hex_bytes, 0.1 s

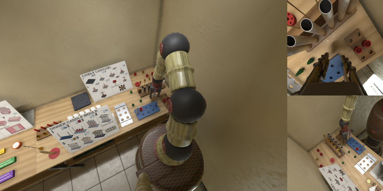R 103 959 539, -1 100 0, 98 1 -20, 46. Base. Camera 1853, 0 87 50, 100 0 0

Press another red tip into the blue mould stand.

82C9627FF803804882A63800800800
